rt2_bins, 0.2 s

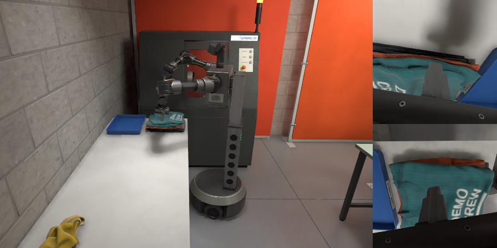R 555 -91 239, 6 1 -100, -89 -46 -6, 0. L 477 245 155, 14 -27 -95, 97 22 8, 0. Base. Camera -197 2080 934, 23 -89 -39, -97 -25 1

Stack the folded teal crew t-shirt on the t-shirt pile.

0 140 136 110 131 126 118 255 144 109 128 145 128 132 252 128 128 128
